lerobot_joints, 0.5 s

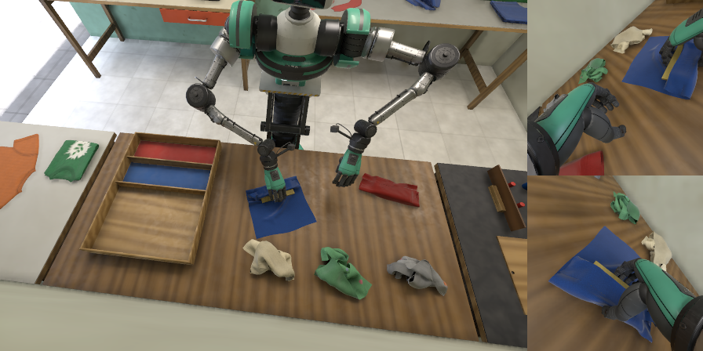R joints 58 32 -84 96 32 -53 48, 485 -6 19, -1 1 -100, 88 47 -1, 65, tips 15 9 124, 21 89 125, 4 89 125, -12 88 122, -28 85 110. L joints 105 75 -126 125 45 -40 63, 438 228 112, -1 -9 -100, -98 18 0, 40, tips 14 -19 125, 21 -74 126, 4 -74 125, -13 -74 121, -28 -77 109. Torso joints 310. Base. Camera 931 -22 962, -47 -5 -88, -12 99 1
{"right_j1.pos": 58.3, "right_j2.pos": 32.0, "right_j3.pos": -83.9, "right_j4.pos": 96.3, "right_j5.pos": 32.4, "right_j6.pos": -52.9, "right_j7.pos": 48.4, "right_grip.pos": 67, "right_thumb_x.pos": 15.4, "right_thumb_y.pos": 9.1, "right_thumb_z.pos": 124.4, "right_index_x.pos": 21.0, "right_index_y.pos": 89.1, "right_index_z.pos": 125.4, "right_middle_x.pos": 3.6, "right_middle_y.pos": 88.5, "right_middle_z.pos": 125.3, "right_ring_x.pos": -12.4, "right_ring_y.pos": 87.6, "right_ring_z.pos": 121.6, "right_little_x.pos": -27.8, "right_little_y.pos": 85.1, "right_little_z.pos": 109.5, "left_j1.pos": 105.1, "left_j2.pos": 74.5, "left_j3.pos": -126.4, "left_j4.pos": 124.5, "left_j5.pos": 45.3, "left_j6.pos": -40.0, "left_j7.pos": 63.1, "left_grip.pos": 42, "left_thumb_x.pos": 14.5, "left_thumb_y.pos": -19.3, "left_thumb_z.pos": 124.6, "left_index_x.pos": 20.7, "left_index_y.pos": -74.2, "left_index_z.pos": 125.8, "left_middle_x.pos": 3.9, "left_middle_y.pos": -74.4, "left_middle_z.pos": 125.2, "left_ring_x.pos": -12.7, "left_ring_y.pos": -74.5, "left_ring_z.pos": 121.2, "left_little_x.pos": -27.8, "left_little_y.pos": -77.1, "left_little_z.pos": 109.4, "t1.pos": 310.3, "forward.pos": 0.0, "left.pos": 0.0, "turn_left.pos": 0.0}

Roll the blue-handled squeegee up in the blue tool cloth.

{"right_j1.pos": 56.8, "right_j2.pos": 32.2, "right_j3.pos": -83.1, "right_j4.pos": 99.1, "right_j5.pos": 28.6, "right_j6.pos": -56.9, "right_j7.pos": 54.0, "right_grip.pos": 52, "right_thumb_x.pos": 16.4, "right_thumb_y.pos": 33.0, "right_thumb_z.pos": 121.2, "right_index_x.pos": 20.9, "right_index_y.pos": 76.9, "right_index_z.pos": 125.3, "right_middle_x.pos": 3.7, "right_middle_y.pos": 82.1, "right_middle_z.pos": 124.9, "right_ring_x.pos": -12.3, "right_ring_y.pos": 83.9, "right_ring_z.pos": 121.1, "right_little_x.pos": -27.7, "right_little_y.pos": 85.3, "right_little_z.pos": 109.5, "left_j1.pos": 105.1, "left_j2.pos": 74.5, "left_j3.pos": -126.4, "left_j4.pos": 124.5, "left_j5.pos": 45.3, "left_j6.pos": -40.1, "left_j7.pos": 63.1, "left_grip.pos": 41, "left_thumb_x.pos": 14.6, "left_thumb_y.pos": -19.3, "left_thumb_z.pos": 124.6, "left_index_x.pos": 20.7, "left_index_y.pos": -74.3, "left_index_z.pos": 125.7, "left_middle_x.pos": 3.9, "left_middle_y.pos": -73.9, "left_middle_z.pos": 125.2, "left_ring_x.pos": -12.6, "left_ring_y.pos": -74.6, "left_ring_z.pos": 121.2, "left_little_x.pos": -27.7, "left_little_y.pos": -77.3, "left_little_z.pos": 109.3, "t1.pos": 310.3, "forward.pos": 0.0, "left.pos": -0.1, "turn_left.pos": 0.0}
